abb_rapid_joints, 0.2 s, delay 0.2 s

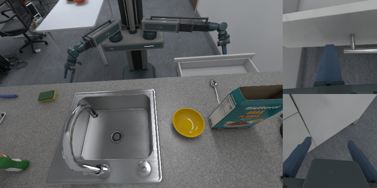R joints 40 4 23 0 -48 0, 498 -550 41, 51 -44 -74, -65 -76 0, 80. L joints 77 91 102 41 -70 98, 350 792 49, 68 19 -71, 10 -98 -16, 0. Torso joints 488. Camera 1213 125 836, -55 -6 -83, 1 100 -7
T_ROB_R: MoveAbsJ [40.3,4.2,22.9,-0.3,-47.7,0.1], vmax, fine, tool0;
T_ROB_R: g_MoveTo 80.0;
T_ROB_L: MoveAbsJ [76.7,91.3,101.6,41.5,-70.2,97.8], vmax, fine, tool0;
T_ROB_L: g_MoveTo 0.0;
Set_torso [488.0];

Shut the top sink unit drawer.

T_ROB_L: MoveAbsJ [74.2,95.0,105.3,40.8,-68.5,99.8], vmax, fine, tool0;
